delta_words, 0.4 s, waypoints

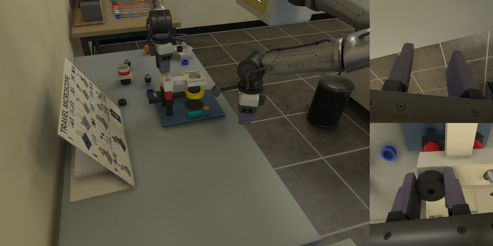R -88 500 949, 0 100 0, 38 0 -92, 31. L 187 536 683, 0 100 0, 19 0 98, 44. Base. Camera 694, 0 64 77, 100 1 0

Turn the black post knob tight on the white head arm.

R near 1 cw 53 close 3 L right 0 B500500500
